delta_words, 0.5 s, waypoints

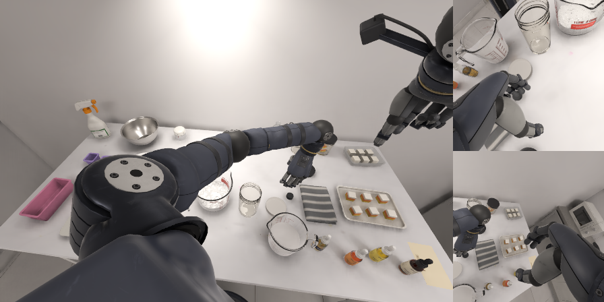R 316 233 275, 0 100 0, 79 0 62, 50, tips 15 14 125, 24 79 126, 6 79 125, -10 40 66, -21 39 59. L 245 601 457, -6 92 38, 40 -33 86, 72, tips 15 -3 124, 21 -91 126, 4 -90 125, -12 -91 122, -27 -89 109. Camera 1571, 0 72 69, 100 0 0

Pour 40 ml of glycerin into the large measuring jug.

R right 0 open 1t500500500i500500500m500500500r500500501l500500500 L left 9 up 4 away 38 tipaway 12 cw 18 tipleft 5 open 4t500502500i500498500m500498500r500498500l499495498
